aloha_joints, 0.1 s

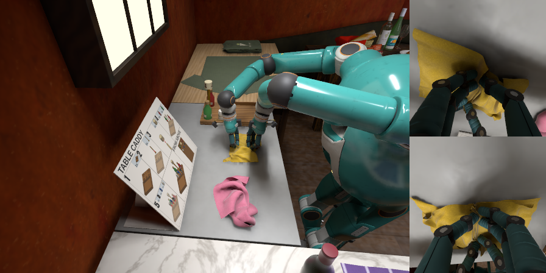R joints 82 44 -73 86 89 -86 152, 471 -124 18, -18 1 -98, -8 -100 1, 0, tips 0 -6 146, 12 9 145, -12 8 148. L joints 117 9 -108 87 -88 58 -152, 394 -121 19, 17 2 -99, -27 96 -3, 0, tips 0 10 146, 12 -8 146, -12 -6 148. Torso joints 462. Base. Camera 485 718 711, 11 -78 -61, -99 -11 -4
[2.036, 0.152, -1.881, 1.516, -1.530, 1.005, -2.657, 0.00, 0.000, 0.010, 0.146, 0.012, -0.008, 0.146, -0.012, -0.006, 0.148, 1.432, 0.766, -1.280, 1.493, 1.546, -1.498, 2.661, 0.00, 0.000, -0.006, 0.146, 0.012, 0.009, 0.145, -0.012, 0.008, 0.148, 0.462, 0.000, 0.000, 0.000]

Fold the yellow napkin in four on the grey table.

[2.052, 0.164, -1.868, 1.528, -1.515, 1.018, -2.662, 0.00, 0.000, -0.008, 0.138, 0.012, 0.002, 0.142, -0.012, 0.009, 0.141, 1.446, 0.775, -1.270, 1.504, 1.558, -1.517, 2.668, 0.00, 0.000, 0.010, 0.137, 0.012, 0.001, 0.142, -0.012, -0.007, 0.141, 0.461, 0.000, 0.000, 0.000]
